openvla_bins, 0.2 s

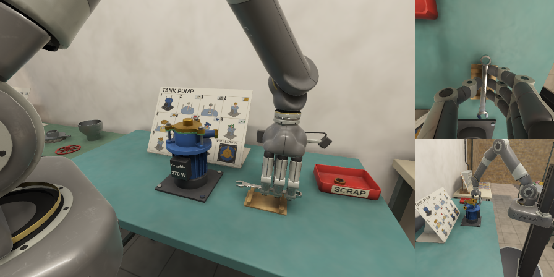R 185 130 533, -2 96 30, -33 27 -90, 7, tips 0 -17 176, 30 13 178, 0 13 178, -30 13 178. Camera 371, -2 -93 -36

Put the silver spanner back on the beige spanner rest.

129 133 129 128 128 128 0 128 128 128 128 128 128 128 128 128 128 128 128
